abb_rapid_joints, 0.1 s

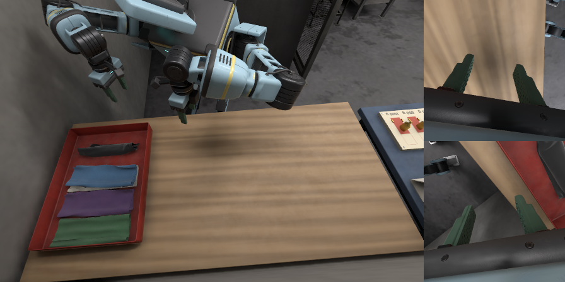R joints 155 33 -98 105 -62 93 -21, 456 -131 1037, 0 -1 -100, 100 4 0, 60. L joints 142 40 -81 110 -68 104 -13, 442 163 1036, 1 -1 -100, -100 -5 -1, 60. Torso joints 328. Base. Camera 806 443 1597, -45 -24 -86, -41 91 -4
T_ROB_R: MoveAbsJ [154.7,33.3,-97.9,105.0,-61.8,93.2,-21.5], vmax, fine, tool0;
T_ROB_R: g_MoveTo 59.8;
T_ROB_L: MoveAbsJ [141.8,39.7,-80.9,110.1,-68.2,103.7,-12.7], vmax, fine, tool0;
T_ROB_L: g_MoveTo 59.7;
Set_torso [328.3];
Set_base [0.0,0.0,0.0];

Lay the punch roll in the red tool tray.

T_ROB_R: MoveAbsJ [154.9,33.1,-97.5,106.4,-61.1,93.0,-19.2], vmax, fine, tool0;
T_ROB_L: MoveAbsJ [141.8,40.7,-80.7,111.4,-68.0,104.3,-13.4], vmax, fine, tool0;
